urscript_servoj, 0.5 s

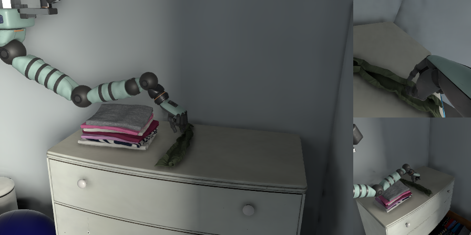R joints -1 56 57 10 -73 -6, 770 2 928, 5 -1 -100, 100 -6 5, 4, tips 15 33 124, 22 60 125, 5 44 74, -11 40 66, -27 38 60. Torso joints 332. Base. Camera 1130 -1313 1447, -26 91 -32, 96 27 1
servoj([-0.0123, 0.9766, 0.9917, 0.1670, -1.2655, -0.1047])
rq_move(244)
set_thumb([0.015, 0.033, 0.124])
set_index([0.022, 0.060, 0.125])
set_middle([0.005, 0.044, 0.074])
set_ring([-0.011, 0.040, 0.066])
set_little([-0.027, 0.038, 0.060])
set_torso([0.332])
set_base([0.000, 0.000, 0.0000])

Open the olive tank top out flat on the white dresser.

servoj([0.0923, 1.0204, 0.7912, 0.0161, -1.1533, -0.0119])
rq_move(255)
set_thumb([0.015, 0.036, 0.124])
set_index([0.021, 0.056, 0.124])
set_middle([0.005, 0.044, 0.073])
set_ring([-0.011, 0.040, 0.065])
set_little([-0.027, 0.037, 0.060])
set_base([0.000, 0.000, 0.0001])
